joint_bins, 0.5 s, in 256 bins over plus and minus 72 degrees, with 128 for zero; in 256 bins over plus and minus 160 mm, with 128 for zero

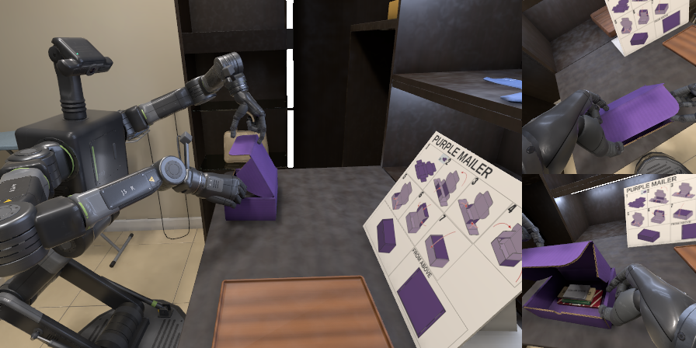R joints 94 62 -87 120 62 -39 95, 511 -119 93, 10 74 -67, 99 -12 2, 16, tips 15 25 124, 15 69 126, 6 44 74, -10 41 66, -22 39 60. L joints 115 26 -81 82 93 -87 64, 535 44 205, -26 -26 -93, -96 1 26, 45, tips 15 -6 125, 15 -88 125, 6 -43 74, -10 -41 66, -21 -39 59. Torso joints 233. Base. Camera 664 -920 484, -9 92 -39, 100 8 -4

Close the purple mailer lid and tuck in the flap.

128 126 126 123 141 130 110 41 128 129 128 128 128 128 128 128 128 128 128 128 128 128 128 128 128 128 128 128 128 128 118 128 128 128 128 128 128 128 128 128 128 128 128 128 128 128 128 128 128 128
